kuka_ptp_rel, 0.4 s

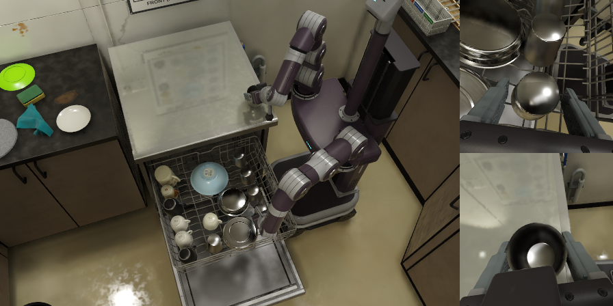R joints -38 12 -6 132 140 -74 -36, 309 -171 914, 8 -72 -69, -99 -11 0, 73. L joints 23 85 -25 108 -135 -50 -148, 401 206 579, -15 -65 -75, -98 -2 21, 76. Torso joints 517. Base. Camera 753 857 2241, -16 -50 -85, -95 31 0

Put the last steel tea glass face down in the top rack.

R: PTP_REL {A1 -0.18, A2 -2.11, A3 -4.56, A4 -7.76, A5 3.50, A6 -4.59, A7 -9.77}
R: GRIP(63.1)
L: PTP_REL {A1 4.96, A2 -4.43, A3 -1.08, A4 -2.61, A5 -5.70, A6 -9.48, A7 3.25}
L: GRIP(81.8)
